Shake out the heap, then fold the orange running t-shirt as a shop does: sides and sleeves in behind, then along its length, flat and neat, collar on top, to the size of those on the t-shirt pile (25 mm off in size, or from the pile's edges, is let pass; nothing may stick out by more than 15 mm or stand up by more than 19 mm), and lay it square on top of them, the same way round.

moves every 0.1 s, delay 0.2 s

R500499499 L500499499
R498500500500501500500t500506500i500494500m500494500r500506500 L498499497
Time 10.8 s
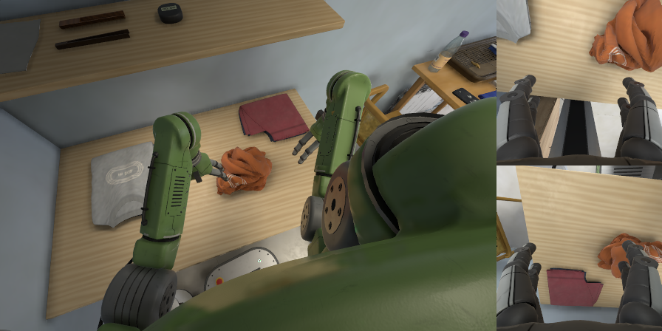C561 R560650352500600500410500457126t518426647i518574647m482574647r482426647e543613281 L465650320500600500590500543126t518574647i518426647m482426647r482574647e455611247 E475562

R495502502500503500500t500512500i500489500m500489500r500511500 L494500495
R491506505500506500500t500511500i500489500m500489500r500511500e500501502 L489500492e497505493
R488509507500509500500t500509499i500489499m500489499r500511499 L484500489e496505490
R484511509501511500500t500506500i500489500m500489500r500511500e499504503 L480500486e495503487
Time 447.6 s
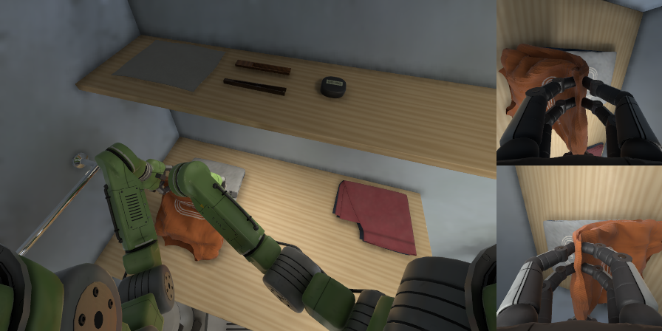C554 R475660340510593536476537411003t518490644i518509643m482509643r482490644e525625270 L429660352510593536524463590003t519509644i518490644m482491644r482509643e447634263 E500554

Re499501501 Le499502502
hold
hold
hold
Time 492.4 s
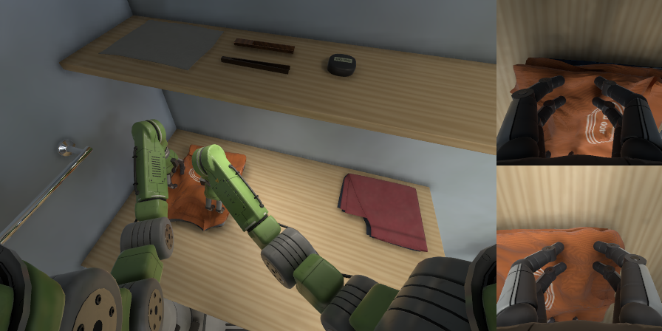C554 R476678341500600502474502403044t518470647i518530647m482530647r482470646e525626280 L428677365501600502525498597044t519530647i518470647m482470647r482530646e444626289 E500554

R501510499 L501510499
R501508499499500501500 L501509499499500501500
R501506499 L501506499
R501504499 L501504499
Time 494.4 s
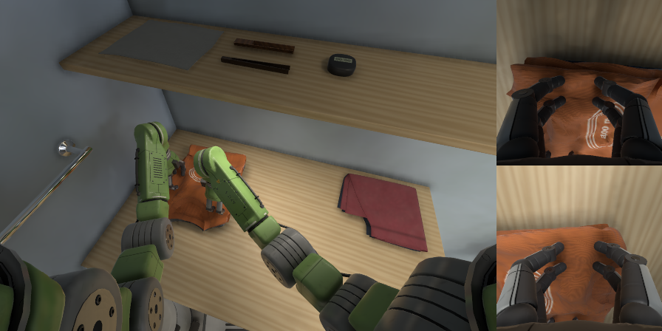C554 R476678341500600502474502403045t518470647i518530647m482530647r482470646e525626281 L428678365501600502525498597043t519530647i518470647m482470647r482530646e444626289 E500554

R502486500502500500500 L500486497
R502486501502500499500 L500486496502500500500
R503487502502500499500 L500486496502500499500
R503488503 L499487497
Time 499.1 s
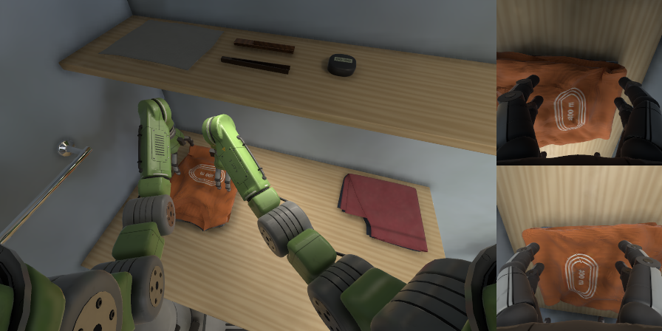C554 R484667366503599512475512404120t518432647i518568647m482568647r482432647e523617294 L434666383503599512525488596120t519568647i518431647m482432646r482568647e444619301 E500554

R499499506501500500500t500511500i500490500m500490500r500510500 L503499503t500489500i500510500m500512500r500489500
R499499511t500511500i500489500m500489500r500511500 L504500506t500489499i500511499m500512500r500489499
R499500514501500501500t500508499i500490499m500490499r500511499 L504500508t500492499i500510499m500512500r500489499
R498499517502500501500t500505499i500490499m500490499r500511499 L505499510500500499500t500495500i500511500m500512500r500489500
R497499518t500504500i500489500m500489500r500511500 L506499511t500496500i500512500m500513500r500487500
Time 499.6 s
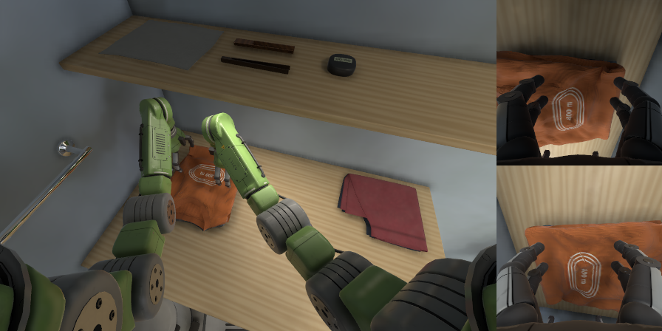C554 R483667369503599512475513404099t518442647i518558647m482558647r482442647e521615297 L435666386503599512525488596099t519557647i518442647m482443646r482557647e445617303 E500554

R497500518502500501500t500505500i500488500m500488500r500513500 L505499511t500495500i500513500m500512500r500487500
R498500518t500507500i500488500m500488500r500513500 L505500510501500500500t500493500i500512500m500512500r500488500
R498500517502500501500t500508500i500488500m500488500r500512500 L506500510t500492500i500512500m500512500r500488500
R498500516502500501500t500509500i500488500m500488500r500512500 L506499510501500499500t500491500i500512500m500512500r500488500
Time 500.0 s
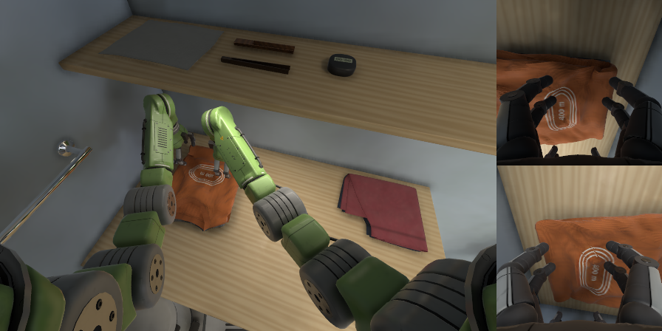C554 R481667377502599514475514404080t518448647i518545647m482545647r482456646e519611303 L437667390504599511525488596079t519551646i518456646m482458646r482543646e445615307 E500554

R498501514502500501500t500509500i500488500m500488500r500512500 L505500508t500491500i500512500m500512500r500488500
R498500514502500501500t500508500i500488500m500488500r500512500 L504500508t500490500i500512500m500512500r500488500
R498501513502500501500t500511500i500488500m500488500r500512500 L504501508t500488500i500512500m500512500r500488500
R499501513502500501500t500512500i500488500m500488500r500512500 L504501508t500488500i500512500m500511500r500488500
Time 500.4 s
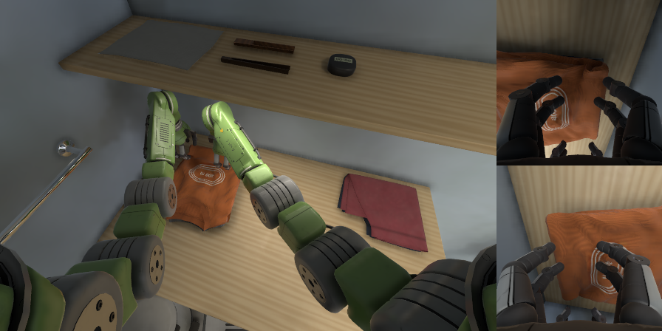C554 R480668385501599516475516405056t518459647i518531647m482531647r482470647e517607307 L439667395505599512525487596054t519540647i518470647m482472647r482529647e445612311 E500554

R499501511502500501500t500512500i500488500m500488500r500512500 L504502507t500488500i500505500m500505500r500495500
R499501510502500501500t500512500i500495500m500495500r500505500 L504501506t500488500i500505500m500504500r500495500
R499502508502500501500t500512500i500495500m500495500r500505500 L504501505501500499500i500501500m500501500r500499500
R499501508502500501500t500512500i500497500m500496500 L504501505t500493497i500515495m500515495r500485495
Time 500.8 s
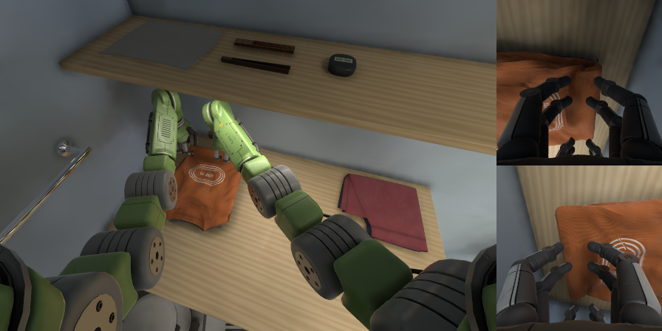C554 R479669390500598519474518405028t518473647i518517647m482518647r482484647e516603311 L440668399505599512525487596028t519525647i518481647m482482647r482518647e446609314 E500554

R499502506502500501500t500507497i500486495m500486495r500514495 L502502504t500498500i500502500m500501500r500499500
R500502506502500501500t500501500i500498500m500498500r500501500 L503502504t500496499i500505498m500505498r500495498
R500503504502500501500t500504499i500495498m500495498r500505498 L503503503t500486496i500515493m500515493r500485493
R500502503502500501500t500514496i500485493m500485493r500515493 L503502502500500499500t500499501i500497502m500496502r500504502
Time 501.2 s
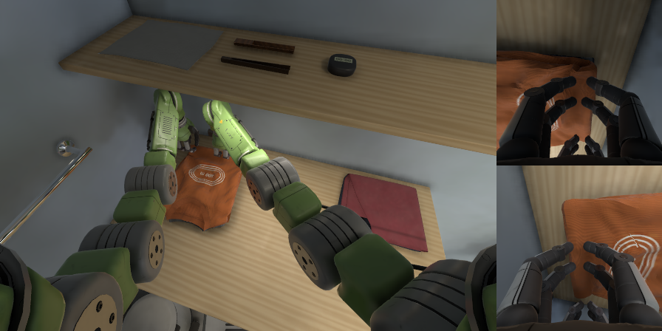C554 R478670394499598521474520405007t518486645i518509645m482509645r482491645e515600314 L441669401506599512525486596013t519518646i518488645m482489645r482511645e446607316 E500554

Rt500502500i500504501m500503501r500496501 Li500493503m500492503
Rt500497502i500507503
hold
Lr500502500
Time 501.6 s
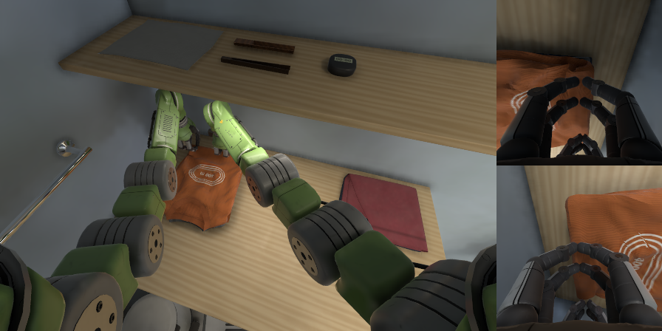C554 R477671396498597523474521406000t518491645i518507644m482508645r482492644e515599314 L442671402507599512525486596011t519515646i518487646m482487646r482513646e446606317 E500554

Rr500499501
hold
hold
R503498497
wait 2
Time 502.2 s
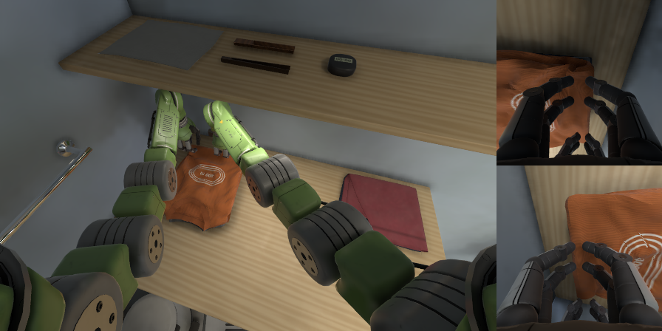C554 R477671396498597523474521406010t518487647i518513647m482512646r482487647e515599314 L442671402507599512525486596016t519516647i518484646m482484646r482516647e446606317 E500554

hold
R501501498501500501500 L501501500
R501503499 L501503501
R501504499 L501504500
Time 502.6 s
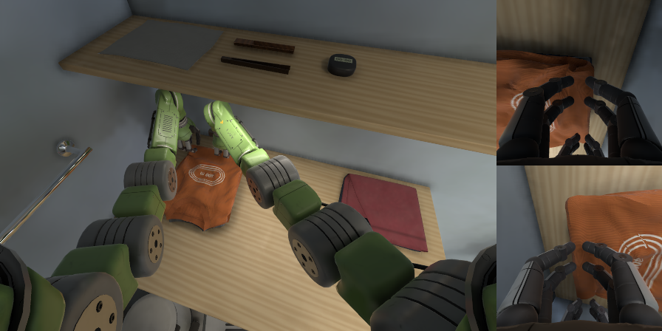C554 R477671396498597523474522406010t518487647i518513647m482512646r482487647e516600313 L442671403507599512525486596016t519516647i518484646m482484646r482516647e446606318 E500554

R501504499 L502505499
R501508498 L502507499
R502510497501500500500 L502510499
R502511497 L501513499
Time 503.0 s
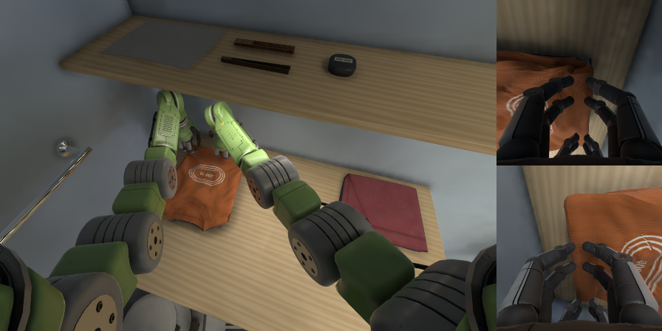C554 R477674396497597523474522406010t518487647i518513647m482512646r482487647e515600314 L442674403507599512525487596016t519516647i518484646m482484646r482516647e446605318 E500554

R501513497 L501513499
R501512498 L501513498
R501511497 L501511499
R502507497 L501509498
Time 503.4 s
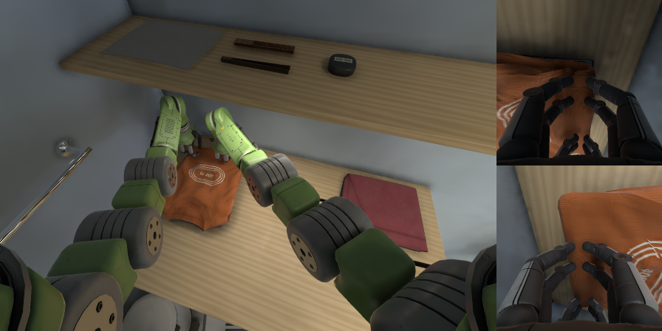C554 R477680396498597524474522406010t518487647i518513647m482512646r482487647e515598315 L442680404507599512525486596016t519516647i518484646m482484646r482516647e446604320 E500554

R502504496e498488505 L501504498
Re499491504 L501502497
hold
hold
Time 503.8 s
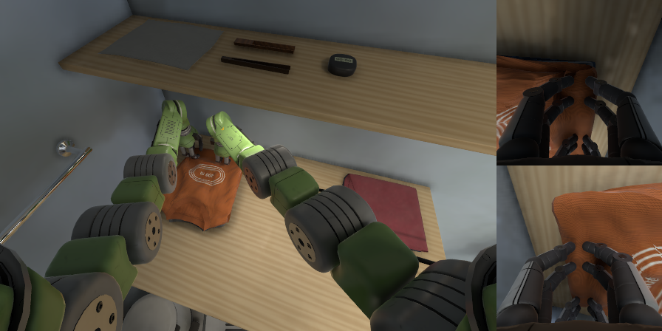C554 R477683396498597524474523406010t518487647i518513647m482512646r482487647e513593317 L442683404507599512525487596016t519516647i518484646m482484646r482516647e446604321 E500554

hold
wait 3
L501498496
hold
hold
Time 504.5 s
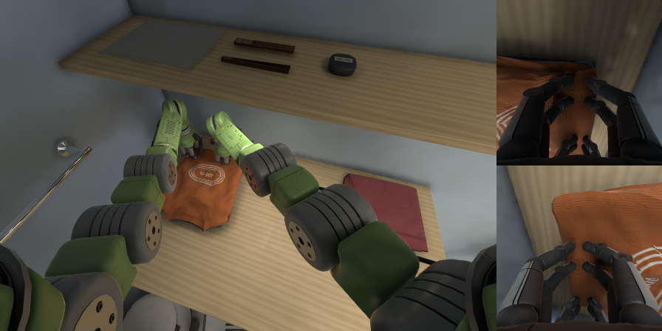C554 R477683396498597524474523406010t518487647i518513647m482512646r482487647e513593317 L442683404507599512525486596016t519516647i518484646m482484646r482516647e445604320 E500554

hold
R502496497e503511496 L501495497
R502492497e505521492 L501491497501500500500
R503489495e506523491 L501487497
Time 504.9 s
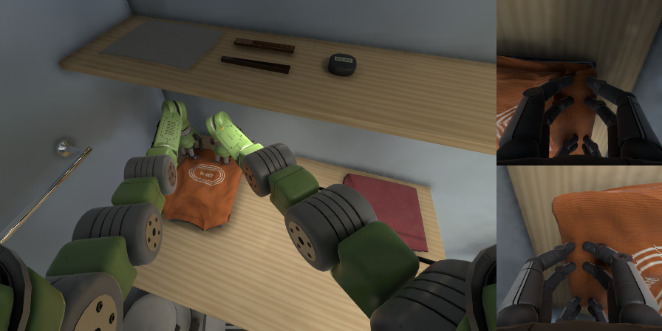C554 R477682396498597524474523406010t518487647i518513647m482512646r482487647e514595317 L442682404507599512525486596016t519516647i518484646m482484646r482516647e446605320 E500554

R503485495e505518492 L501485496
R503484494 L502484497501500500500
R503486493 L502485497
R504488492499500500500 L504487497501500500500
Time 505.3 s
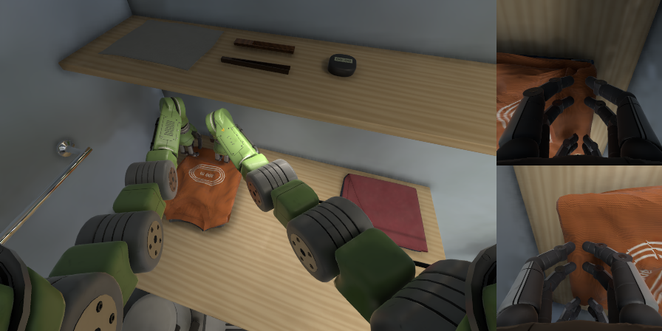C554 R477677395497597524474523406010t518487647i518513647m482512646r482487647e516605312 L442677403507599514525485596016t519516647i518484646m482484646r482516647e446607317 E500554

R505490491498500500500 L506489498501500500500
R508492487497500500500 L509492498501500500500
R510493483497500500500 L511493497501500500500
R510494481497500500500 L512494496502500500500
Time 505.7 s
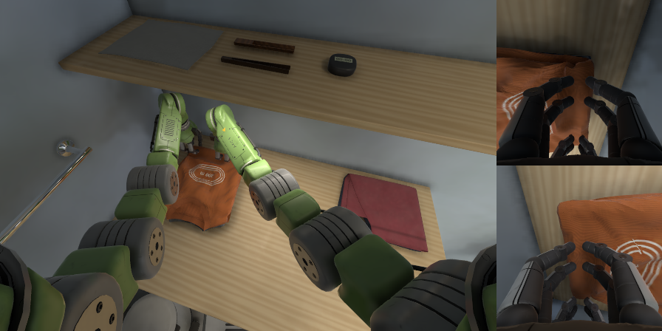C554 R479673392497598522474520406010t518487647i518513647m482512646r482487647e518610309 L444673403507599515525483596016t519516647i518484646m482484646r482516647e447609316 E500554

R510495481497500500500 L513494497
R509496481497500500500 L513496497501500501500
R508498483497500500500 L512497497501500501500
R505499489 L508499498
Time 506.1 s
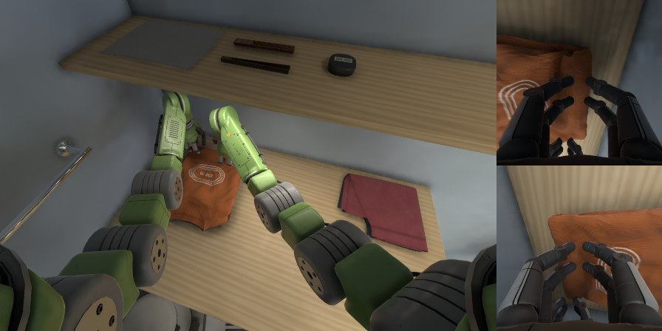C554 R483671384497598518474517405010t518487647i518513647m482512646r482487647e521616304 L449671402507598517525482595016t519516647i518484646m482484646r482516647e449611314 E500554

hold
hold
hold
hold
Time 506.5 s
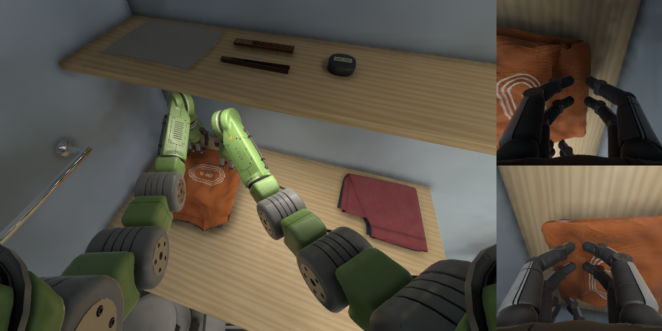C554 R484671381497599516474515405010t518487647i518513647m482512646r482487647e522618303 L451671402506598518525481595016t519516647i518484646m482484646r482516647e450611314 E500554

hold
R501499499
L501499499
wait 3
R503500491499500500500t500495500i500506500m500506500r500495500 L507500498
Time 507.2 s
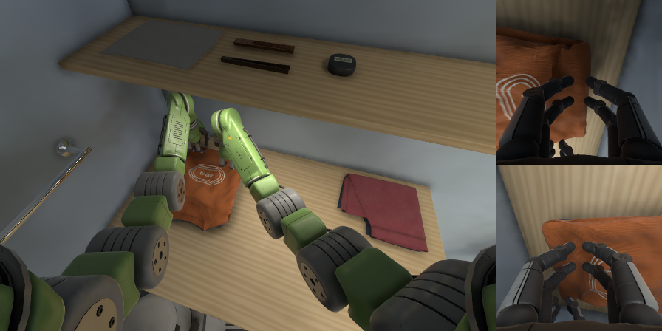C554 R484671381497599516474515405010t518487647i518513647m482512646r482487647e522618303 L451671402506598518525481595016t519516647i518484646m482484646r482516647e450611314 E500554

R505502482497500500500t500489500i500511500m500512500r500489500 L513501497
R506504478496500499500t500488500i500512500m500512500r500488500 L516503496501500501500
R506504480496499499500t500492500 L516504496
R505506484496499499500 L514506497500500501500
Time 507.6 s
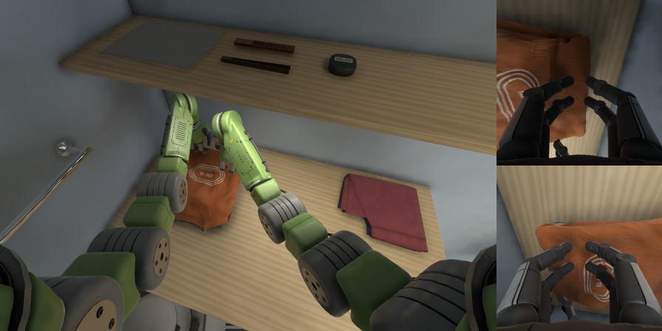C554 R485672376498599513474512404027t518478647i518521647m482521646r482479647e523621300 L455672402506598518525481595016t519516647i518484646m482484646r482516647e452612313 E500554

R503507489496500500500 L509506498
R501510494497500500500 L505509498
R501512497498500500500 L502512498
R501513499 L501513498
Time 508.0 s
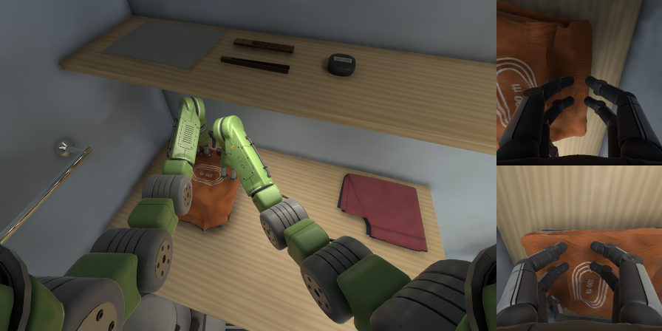C554 R486676371498600508475507404035t518475647i518525647m482525646r482475647e524623298 L459675401505598518525481595016t519516647i518484646m482484646r482516647e454613312 E500554

R501513500499500500500 L501514498
R501512499 L501511498
R501508499 L501508498
R501504498500500501500
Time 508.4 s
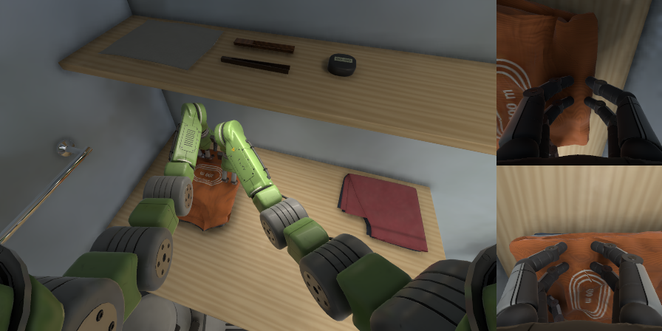C554 R486681371499600506475506403035t518475647i518525647m482525646r482475647e524623299 L459681401505598518525481595016t519516647i518484646m482484646r482516647e454614312 E500554

hold
hold
hold
hold
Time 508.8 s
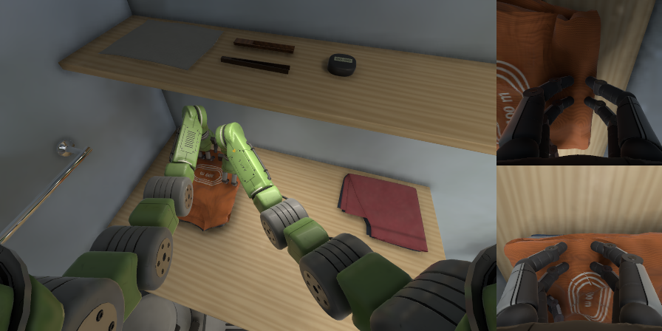C554 R486682371498600506475505403035t518475647i518525647m482525646r482475647e524623299 L459682401505598518525481595016t519516647i518484646m482484646r482516647e454615312 E500554

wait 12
R501497499 L500497499
R500494499 L500494499
R500490499 L500490499
R501489499501500500500 L500488498
R501492499 L501491498
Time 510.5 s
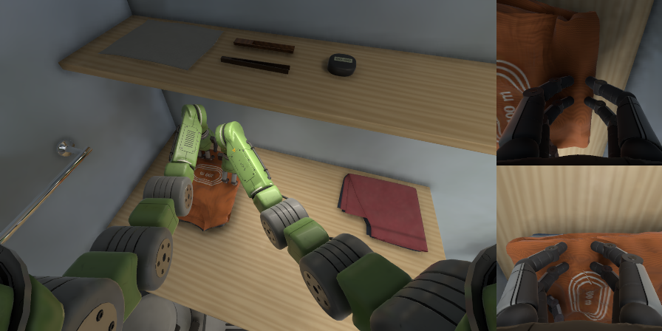C554 R486680371498600506474505403035t518475647i518525647m482525646r482475647e524623299 L459680401505598518525481595016t519516647i518484646m482484646r482516647e454614312 E500554

L501496498
hold
hold
hold
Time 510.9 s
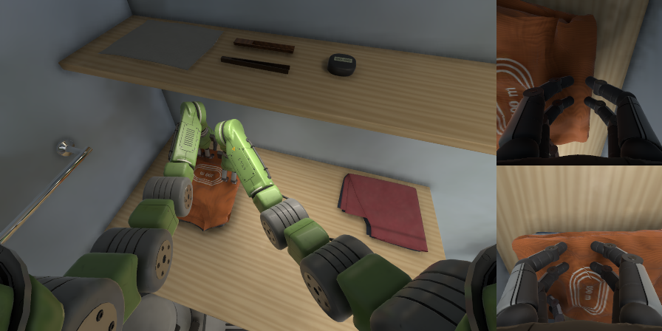C554 R486679371498600507475506403035t518475647i518525647m482525646r482475647e524623299 L459678401505598518525481595016t519516647i518484646m482484646r482516647e454614312 E500554

R501493499t500497500i500503500m500503500r500497500 L500493499t500503500i500497500m500496500r500503500
R501486498501500499500t500491500i500509500m500509500r500491500 L499486498t500509500i500491500m500491500r500509500
R501484498t500486500i500514500m500514500r500486500 L499484498t500514500i500486500m500486500r500514500
R500486499501500499500t500483500i500517500m500517500r500483500 L498486497t500517500i500482500m500483500r500517500
R500487501502500499500t500483500i500518500m500519500r500482500 L496487497t500517500i500481500m500481500r500518500
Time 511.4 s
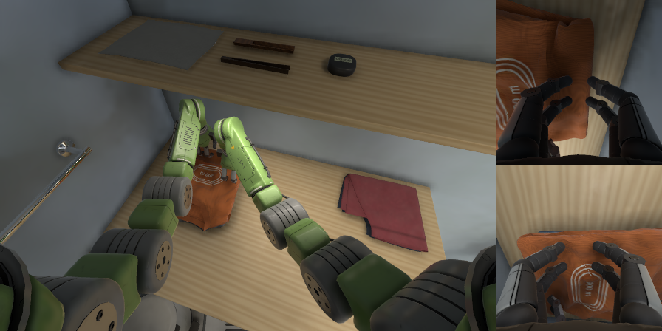C554 R486674371499600508475507404050t518467647i518532647m482532646r482467647e524622298 L458674401505598518525481595031t519524647i518477647m482477647r482523647e454614312 E500554

R500488502502500499500t500482500i500519500m500519500r500481500 L495488497t500517500i500481500m500481500r500519500
R500488503502500499500t500482500i500519500m500519500r500481500e497499504 L493488496t500518500i500481500m500481500r500519500e499496502
R500488504t500485500i500519500m500519500r500481500 L491488496t500518500i500481500m500481500r500519500e496495500
R499489505502500499500t500488499r500487499 L489489494499500501500t500518500i500481500m500481500r500519500e495497499
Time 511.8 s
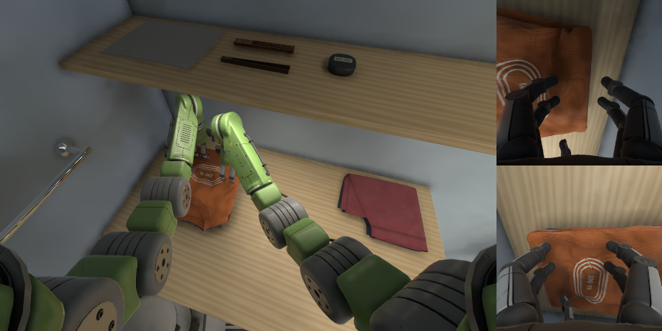C554 R486669372500599511475510404095t518444647i518555647m482555647r482445647e523621299 L456669400505598518525481595075t519546647i518455647m482455647r482545647e453613311 E500554

R500489506502500498500i500507499 L488488494t500517499i500483499m500483499r500517499e495498500
R500490506502500498500 L487491493
R499490507t500499500 L485491493
R499493507501500499500 L486492493t500501500i500498500m500498500r500502500
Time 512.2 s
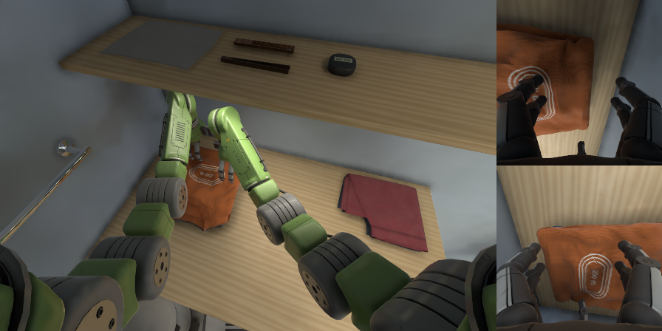C554 R486665375502599513475513404119t518433646i518567647m482568647r482432647e521619301 L451665398504598518525482595117t519567646i518434647m482434647r482566647e451613310 E500554

R500494507502500499500 L488493494
R500495505 L490496494499500500500
R501496503 L493496495
R501497501
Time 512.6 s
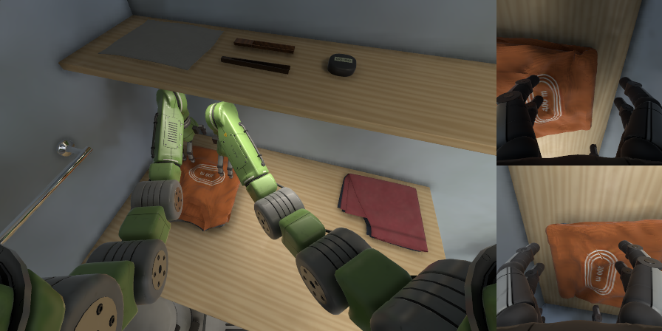C554 R485663379503599515475515404120t518432646i518568646m482568647r482432646e520616303 L445663396505598517525482595121t519568646i518432646m482432646r482568647e448614309 E500554

hold
L501499499
hold
hold
R500499497 L500499496
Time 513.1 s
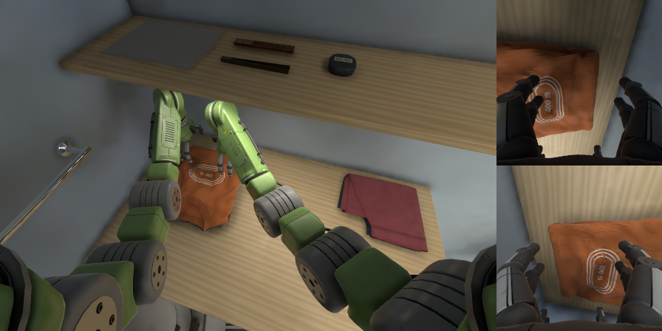C554 R485662379503599515475515404120t518432646i518568646m482568647r482432646e520616303 L444662395505598517525483595121t519568646i518432646m482432646r482568647e448613309 E500554

R499499494 L498499493
R497499490 L497499489
R496499488 L496499486499500501500
R495499486499500500500 L494499484
R495500484 L493499483498500500500
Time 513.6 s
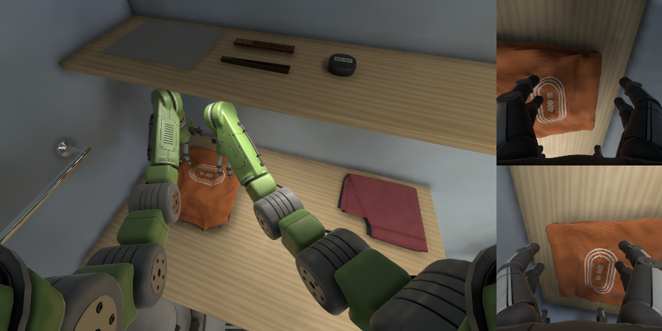C554 R484662377503599515475515404120t518432646i518568646m482568647r482432646e520617301 L443662392505598517525483595121t519568646i518432647m482432646r482568647e447616306 E500554

R494499484499500500500 L493499482498500500500
R494499483 L493499481
R494499483499500500500 L493499481499500501500
R494500483 L494499482498500501500
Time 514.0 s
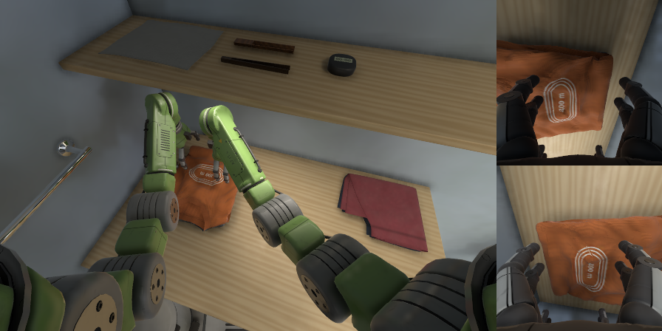C554 R481662371503599514475514404120t518432646i518568646m482568647r482432646e519620298 L440662386504599515525485596121t519568646i518432647m482432646r482568647e446618301 E500554

R495499485499500500500 L495499483
R496500487 L495499485
R497499491499500501500 L496500489499500500500
R498500493 L498499492
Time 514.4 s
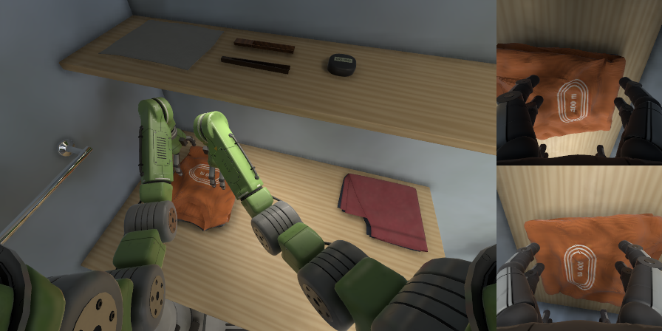C554 R478662364503599513475513404120t518432646i518568646m482568647r482432646e519621295 L437662379503599513525486596121t519568646i518432647m482432646r482568647e446621296 E500554

R499499496 L499499496
hold
hold
hold
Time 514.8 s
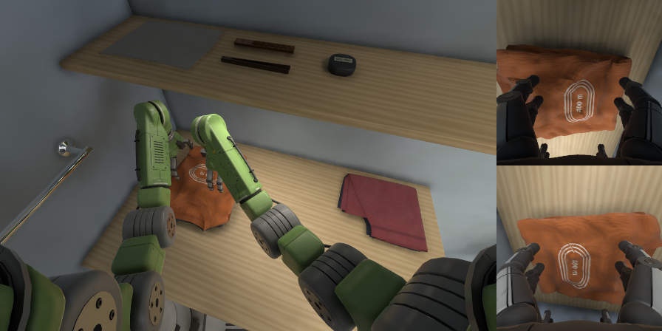C554 R477663362503599512475512404120t518432646i518568646m482568647r482432646e519622294 L436662376504599512525487596121t519568646i518432647m482432646r482568647e445621295 E500554

R501499497 L501499496
R500499494 L500499493499500501500
R498499490 L498499490
R496499487499500500500 L497498488
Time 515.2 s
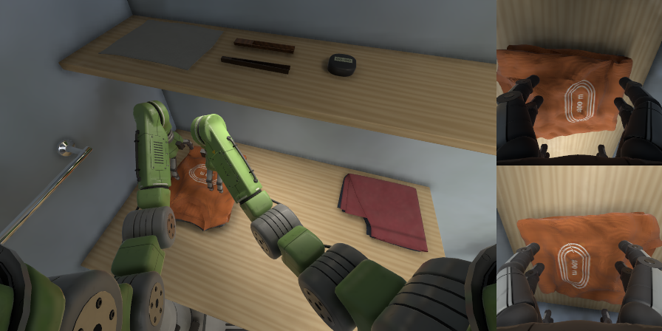C554 R477663361503599512475512404120t518432646i518568646m482568647r482432646e519622293 L436663375503599512525488596121t519568646i518432647m482432646r482568647e446621294 E500554

R496499485 L497499485
R496499485 L496499484499500500500
R495500483499500500500 L496500483
R494499483 L496499483499500500500
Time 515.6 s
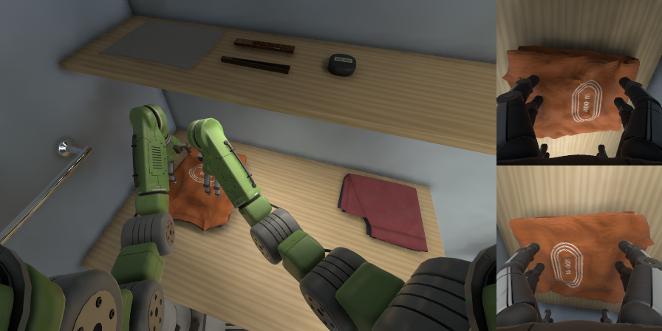C554 R475663356503599511475511404120t518432646i518568646m482568647r482432646e519624291 L434662369503599511525489596121t519568646i518432647m482432646r482568647e445623290 E500554

R495499483499500501500 L496499483499500500500
R495499484499500501500 L496499484
R496500485 L497499485499500501500
R497499487499500500500 L497499487
